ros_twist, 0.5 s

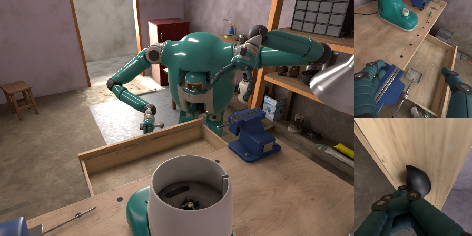R 434 -168 35, 91 29 -30, 28 8 96, 0, tips 0 1 138, 12 -32 61, -12 -32 60. L 474 212 384, 64 -32 -70, -31 -94 15, 119, tips 0 69 145, 12 -67 147, -12 -67 147. Camera 1330 284 737, -83 -27 -49, -30 95 -3

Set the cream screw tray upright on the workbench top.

right_twist: {linear: {x: 0.000, y: 0.000, z: 0.000}, angular: {x: 0.00, y: 0.00, z: 0.00}}
right_gripper: {position: 0.000}
right_thumb: {thumb_x: 0.000, thumb_y: 0.000, thumb_z: 0.000}
right_index: {index_x: 0.000, index_y: 0.000, index_z: 0.000}
right_middle: {middle_x: 0.000, middle_y: 0.000, middle_z: 0.000}
left_twist: {linear: {x: -0.018, y: -0.092, z: -0.047}, angular: {x: 0.27, y: 0.03, z: 0.59}}
left_gripper: {position: 0.119}
left_thumb: {thumb_x: 0.000, thumb_y: 0.000, thumb_z: 0.000}
left_index: {index_x: 0.000, index_y: 0.000, index_z: 0.000}
left_middle: {middle_x: 0.000, middle_y: 0.000, middle_z: 0.000}
